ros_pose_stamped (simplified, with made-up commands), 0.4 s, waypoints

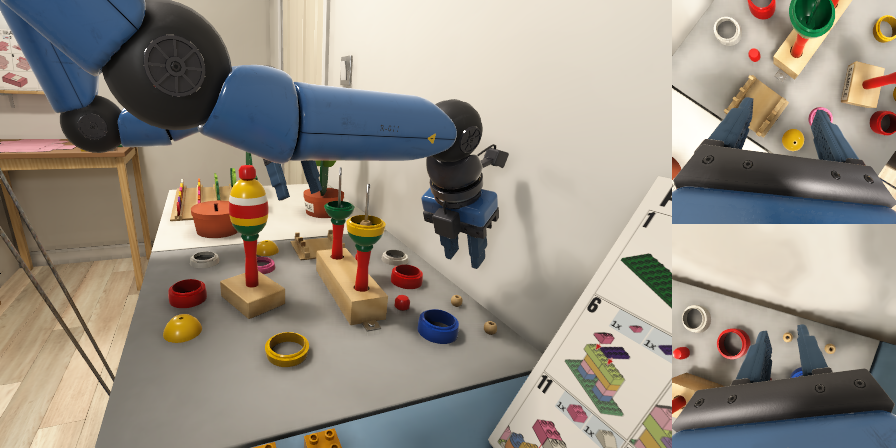R 725 -82 98, 42 21 -88, 45 -89 0, 35. L 515 186 143, 21 -42 -88, -89 -45 0, 75. Base. Camera 347 -536 339, 31 89 -34, 95 -31 4
right_pose: {position: {x: 0.7252, y: -0.0818, z: 0.0979}, orientation: {x: -0.944, y: -0.225, z: -0.234, w: 0.057}}
right_gripper: {position: 0.0348}
left_pose: {position: {x: 0.5147, y: 0.1856, z: 0.1428}, orientation: {x: 0.828, y: -0.507, z: 0.204, w: 0.127}}
left_gripper: {position: 0.0753}
base: {forward: 0.0000, left: 0.0000, turn_left: 0.000}

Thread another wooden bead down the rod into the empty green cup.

right_pose: {position: {x: 0.7254, y: -0.0811, z: 0.0348}, orientation: {x: -0.944, y: -0.225, z: -0.234, w: 0.057}}
left_pose: {position: {x: 0.5147, y: 0.1854, z: 0.0866}, orientation: {x: 0.828, y: -0.507, z: 0.203, w: 0.126}}
